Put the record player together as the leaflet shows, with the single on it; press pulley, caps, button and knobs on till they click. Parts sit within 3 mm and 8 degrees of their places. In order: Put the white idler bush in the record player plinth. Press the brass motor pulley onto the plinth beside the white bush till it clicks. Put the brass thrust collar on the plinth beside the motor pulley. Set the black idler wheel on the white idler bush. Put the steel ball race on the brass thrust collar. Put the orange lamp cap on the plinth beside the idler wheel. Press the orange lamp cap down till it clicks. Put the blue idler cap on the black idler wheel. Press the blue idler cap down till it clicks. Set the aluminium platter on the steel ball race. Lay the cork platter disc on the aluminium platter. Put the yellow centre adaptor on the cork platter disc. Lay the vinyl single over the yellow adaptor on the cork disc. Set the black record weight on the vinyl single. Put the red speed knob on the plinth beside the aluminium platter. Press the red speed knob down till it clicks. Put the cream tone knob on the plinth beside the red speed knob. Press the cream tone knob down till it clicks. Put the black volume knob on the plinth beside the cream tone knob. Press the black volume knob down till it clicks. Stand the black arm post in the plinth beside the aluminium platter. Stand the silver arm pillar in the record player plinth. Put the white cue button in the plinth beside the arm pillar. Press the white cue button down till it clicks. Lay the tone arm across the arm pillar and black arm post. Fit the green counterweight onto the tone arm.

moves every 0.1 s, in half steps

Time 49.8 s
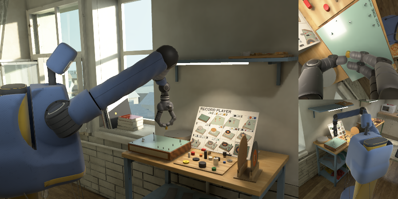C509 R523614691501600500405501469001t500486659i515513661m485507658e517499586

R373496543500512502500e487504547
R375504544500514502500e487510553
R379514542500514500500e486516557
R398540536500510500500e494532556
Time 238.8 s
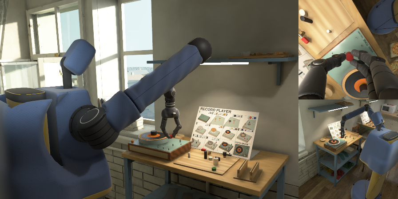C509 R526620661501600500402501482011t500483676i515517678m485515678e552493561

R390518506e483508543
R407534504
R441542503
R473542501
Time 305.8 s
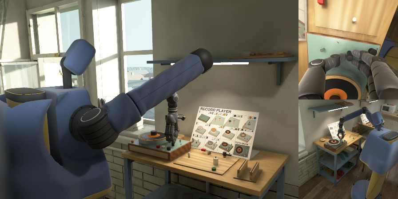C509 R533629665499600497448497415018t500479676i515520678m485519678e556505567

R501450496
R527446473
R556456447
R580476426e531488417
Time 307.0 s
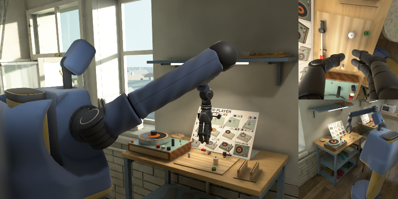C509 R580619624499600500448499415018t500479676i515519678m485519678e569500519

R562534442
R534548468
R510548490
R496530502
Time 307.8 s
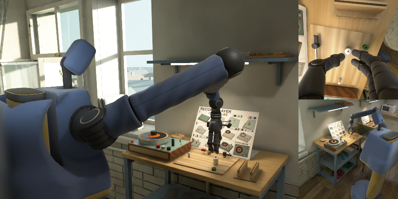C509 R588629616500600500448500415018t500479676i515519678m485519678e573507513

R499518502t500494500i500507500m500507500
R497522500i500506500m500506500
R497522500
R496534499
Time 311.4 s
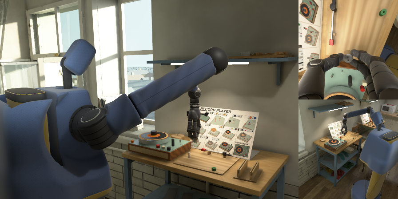C509 R563620652500600500447500415016t500476676i515516678m485514678e565505546

R424496603e465510600
R425498602e462514598
R431502596e460516594
R438506586e462516585
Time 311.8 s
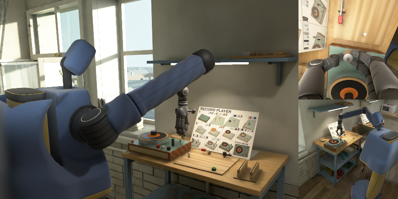C509 R549620671500600499447500415016t500476676i515516678m485514678e557506567

R453514565
R470520540
R486514517
hold
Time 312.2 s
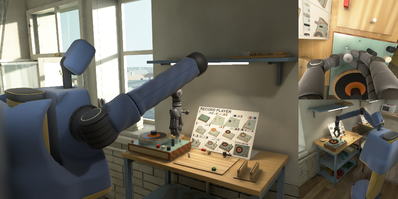C509 R541624683500600499447500415016t500476676i515516678m485514678e552509577

Rt500509497i500491497m500495498
hold
hold
R500498500m500494498
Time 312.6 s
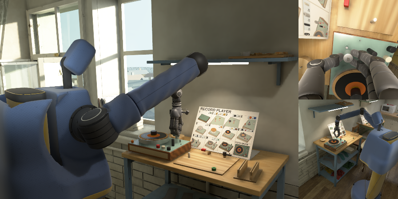C509 R541624683500600500448500415017t500476676i515516678m485515678e553509577

R507500498
R510500498499500502500
R510498498
R508498496497500500500
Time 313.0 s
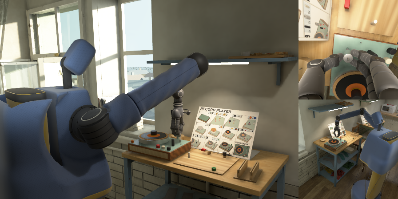C509 R543624683499600499448499415017t500476676i515516678m485515678e553510577

R508498496
R507498498
R507500498
R504502498
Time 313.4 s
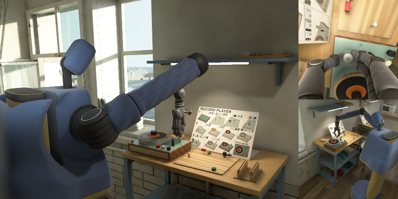C509 R545624682499600498448498415017t500476676i515516678m485515678e553510577

R500504500
R497504500
R496506499
R496508499
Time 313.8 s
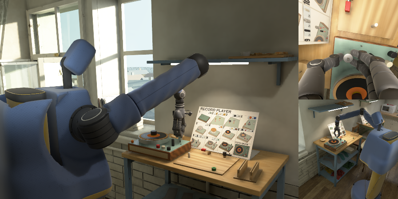C509 R546626682499600498448498415017t500476676i515516678m485515678e554511577

R497508500
R497508500
R497508500
R497510500
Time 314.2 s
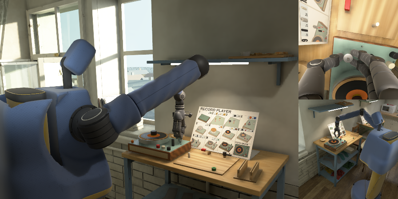C509 R546628682499600498448498415017t500476676i515516678m485515678e554512577

R497510500
R497508500
R497504500
hold
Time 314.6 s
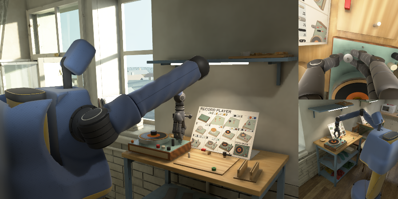C509 R546630682499600498448498415017t500476676i515516678m485515678e554513578

Rt500510497i500489496
Rt500512496i500488495m500492497
Rt500511496i500489495m500493497
Rt500505499i500496499m500497499
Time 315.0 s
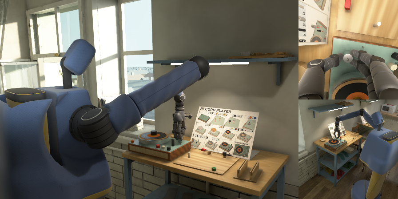C509 R546630682500600498448498415016t500476676i515515678m485515678e554513578

R497500500t500499500i500501500m500501500
Rt500498500i500502500m500502500
Rt500497500i500503500m500503500
Rt500497500i500504500m500504500
Rt500497500
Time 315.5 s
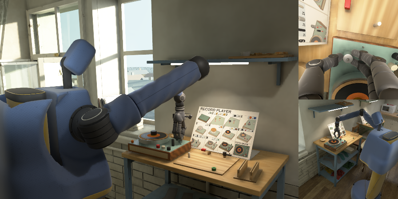C509 R546631682499600498448498415023t500473677i515519678m485518678e554514578

Rt500499500i500505500m500505500
Rt500502500i500505500m500505500
R497480500
R497460500i500502500m500503500
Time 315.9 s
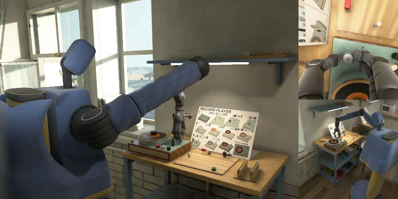C509 R546630682499600498448498415028t500473677i515524678m485523678e554513577

R497446500
R496444499e477460502
R497460500e478464505
R497482500
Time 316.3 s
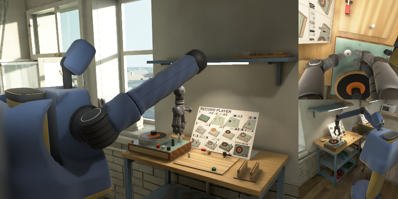C509 R546620682500600499448499415028t500474677i515525678m485525678e551505576

R497496500499500502500
hold
hold
hold
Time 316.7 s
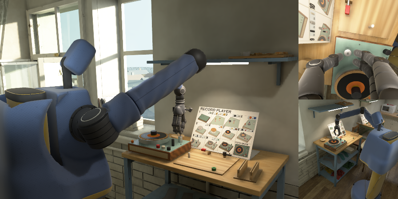C509 R546620682499600498448498415028t500474677i515525678m485525678e551505576

Rt500494502i500507502m500507502
Rt500474507i500526506m500526506
Rt500452505i500548504m500546505
Rt500446499i500553499m500550500
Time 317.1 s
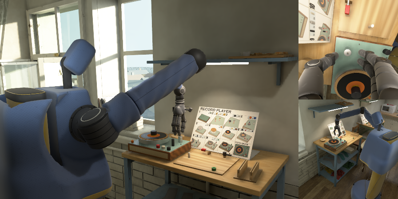C509 R546619682499600498448498415076t500450683i515549684m485548684e551505576

Rt500461494i500542494m500542494
R497498500t500477493m500525494
Rt500489496
hold
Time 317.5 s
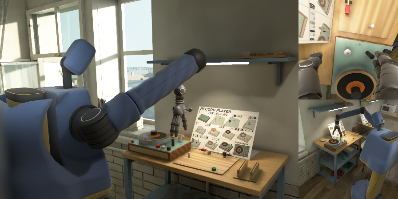C509 R546619682499600498448498415152t500411677i515589679m485588679e551505576

Rt500499500
Rt500501500i500501499m500502499
Rt500496498i500498500m500499500
Rt500514506i500488504m500488504
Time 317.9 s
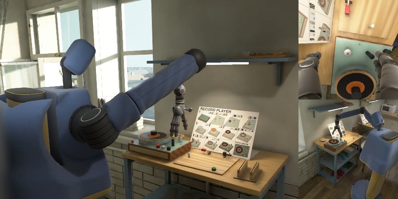C509 R546620682499600498448498415152t500406676i515589678m485590678e551505576

Rt500514506m500488504
Ri500488504m500488504
Rt500514505i500488503m500488503
Rt500514504i500488503m500488503
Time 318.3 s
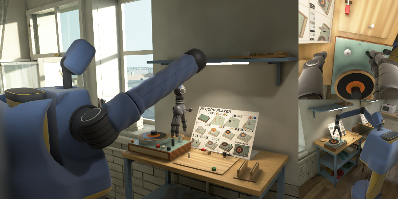C509 R546620682499600498448498415127t500425684i515574683m485575683e551505576

Ri500488502m500488502
Ri500488502m500488502
Rt500504501i500488502m500488502
Rt500504500i500488501m500488501
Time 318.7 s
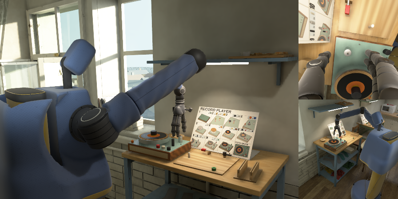C509 R546620682499600498448498415103t500434686i515560686m485560686e551505576

Ri500488501m500488501
Ri500488501m500488501
Rt500490497i500506498m500506498
R498496493t500482491i500523492m500523492
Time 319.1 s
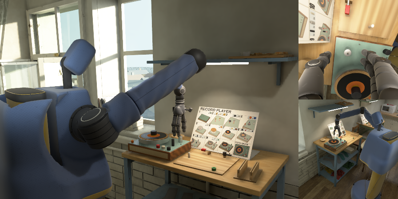C509 R546620682499600498448498415099t500432684i515553685m485554685e551505576

R500492484t500492491i500522492m500522492
R502490478t500506494i500511494m500511494
R502490476t500517497i500496497m500497497
R504492473t500519499i500491499m500491499
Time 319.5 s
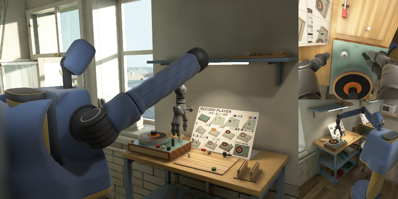C509 R546618678499600498448498415112t500434677i515568678m485568678e553504572

R504494467i500489500m500489500
R506494461501500498500t500504500i500488500m500488500
R507494457i500488500m500488500
R506496454t500501500i500488499m500488500
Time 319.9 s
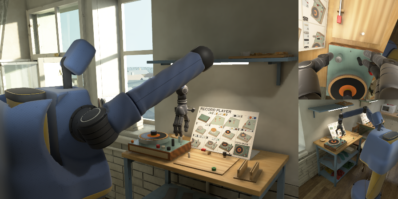C509 R549617669500600499448499415086t500444677i515552678m485553678e557503564

R506500454t500504500i500488493m500488494
R506506454500500500500t500507500i500488488m500488489
R505510453t500511492i500487484m500487483e520502459
R506512451501500498500t500512488i500489488m500489487
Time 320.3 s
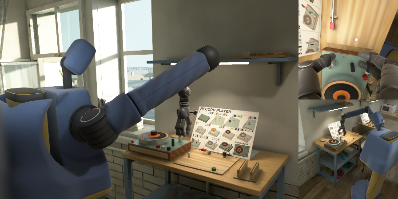C509 R550619660500600499448499415064t500452675i515537666m485538667e561502555

R506512454t500512485i500490494m500489493
R506520461t500512488i500491498m500490498
R504528470i500489499m500488499
R503534477t500506497i500495500m500495500
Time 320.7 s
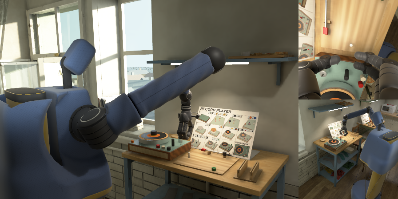C509 R552625651501600500448500415033t500468658i515523660m485523660e565504548

R501536480t500504500i500495500m500495500
R500534484t500506500
R500530487t500506500
R498526493t500505500
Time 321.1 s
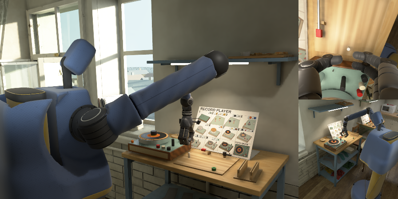C509 R553632648500600500448500415024t500474658i515520660m485520660e568509546

R497522497t500505500
R497520500t500500499i500499500m500499500e503512505
R497518500t500502499i500497499m500497499
R497510500t500501500i500499500m500499500
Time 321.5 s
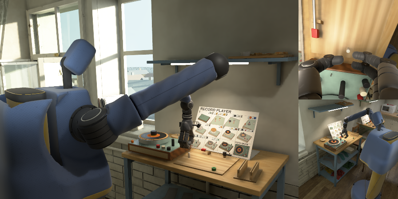C509 R553637648500600500448500415020t500477658i515519660m485519660e568511547

Rt500504499i500498499m500497499
Rt500501501i500501501m500501501
hold
R497498500
R497512500i500501500m500501500
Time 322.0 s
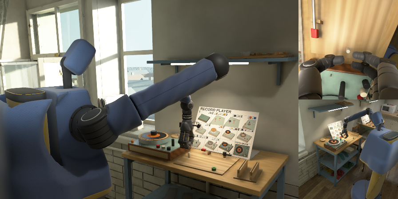C509 R553637648500600500448500415018t500478659i515519660m485519660e569511547

R497530500
R497544500
R497548500
R498540499
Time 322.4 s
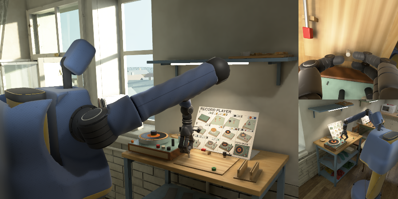C509 R553645648500600500448500415019t500478659i515520660m485520660e570517548

R498530499
R497514500
R497504500
hold
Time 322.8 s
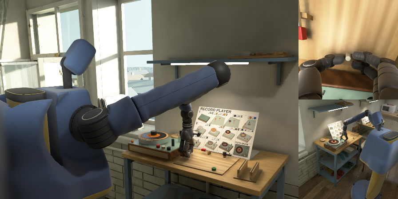C509 R553650648500600500448500415019t500478659i515520660m485520660e571520549

hold
Rt500503500i500497500m500497500
R496496502t500505500i500495500m500495500
Rt500505500i500495500m500495500
Rt500504500i500495500m500495500
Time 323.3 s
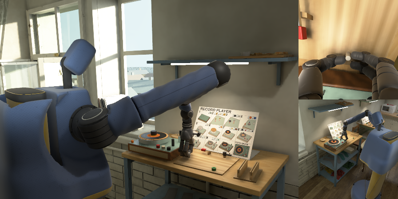C509 R553650648500600500448500415010t500483659i515515660m485515660e571520549

R497498500t500504500i500495500m500495500
Ri500495500m500495500
Rt500499500i500500499m500495500
Rt500500499i500499499m500500499
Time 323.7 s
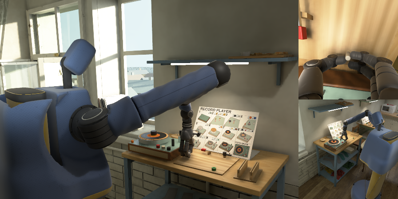C509 R553650648500600500448500415005t500484659i515513660m485510660e571520549

Rt500502498i500498498m500499499
Rt500504497i500496498m500499498
Rt500505498m500498499
Ri500495499m500498499
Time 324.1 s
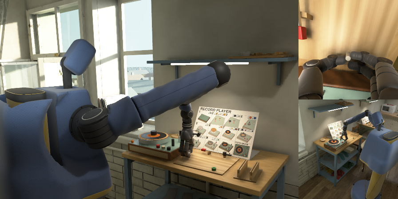C509 R553650648500600500448500415004t500485658i515513660m485509659e571520549

hold
hold
Rt500504498i500494498m500499500
R497496500t500505497i500494497m500498499
R497478500t500508495i500491496m500496498e497488497
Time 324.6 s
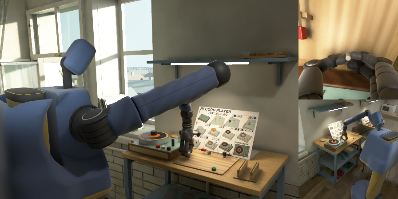C509 R553650648500600500448500415002t500485659i515513661m485507658e571520549

R496454502t500512493i500488494m500494497e492474494
R492428509500496500500e485462496
R486418517500488500500m500496498e480456502
R483430525500468500500t500512493i500486493m500497499e476458514
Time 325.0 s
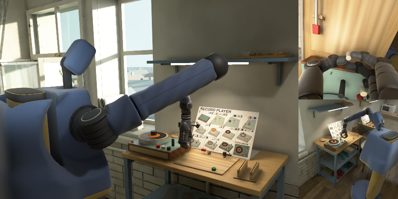C509 R552635650500600501453501412000t500487659i515514661m485502656e568511548

R481456526500448500500e477466522
R480478528500436500500i500485493
R478488531500434500500
R476492532500434500500
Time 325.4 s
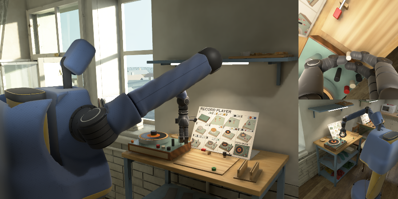C509 R548631655500600500491500400000t500487659i515514661m485501656e563505553

R475494534500434500500
R479498529500438500500e473484537
R483500525500442500500e475484534
R485500521501458498500e483494527
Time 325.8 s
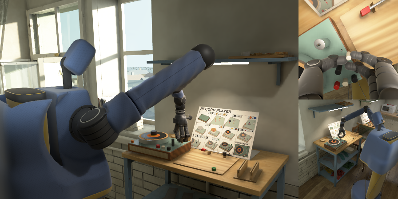C509 R544631662500600500540500408000t500487659i515514661m485501656e557501561

R482502522500474500500
R487504516
hold
R497498500501500498500
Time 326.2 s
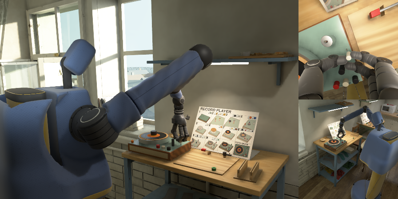C509 R542632665500600500547500412000t500487659i515514661m485501656e555500564

hold
hold
hold
R499498504
R501500508
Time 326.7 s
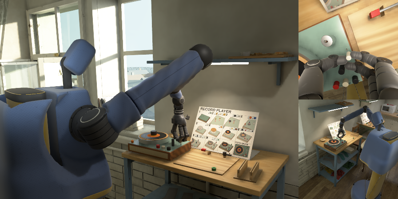C509 R542632665500600500547500412000t500487659i515514661m485501656e555500564

R501500511
R501500511
R499500507
R497502503
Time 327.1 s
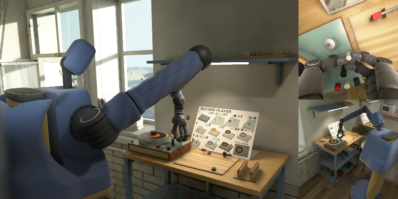C509 R543633667500600500547500412000t500487659i515514661m485501656e555501566

R499504502
R497504500
R497504500
R497504500
